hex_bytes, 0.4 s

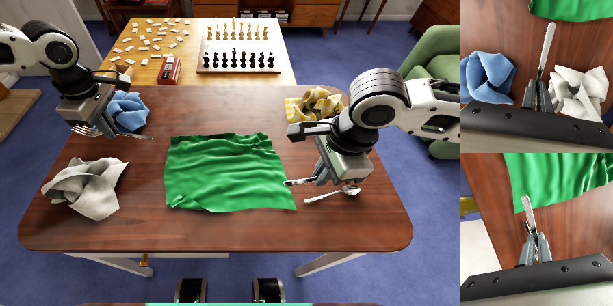R 191 390 217, 0 100 0, -11 0 99, 8. L -290 382 340, 0 100 0, -11 0 -99, 6. Base. Head 0 54. Camera 1259, 0 81 58, 100 0 0

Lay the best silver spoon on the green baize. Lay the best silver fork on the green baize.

BA8A377B980A7FB887F4A81483077F7F6802797F70800800800800800
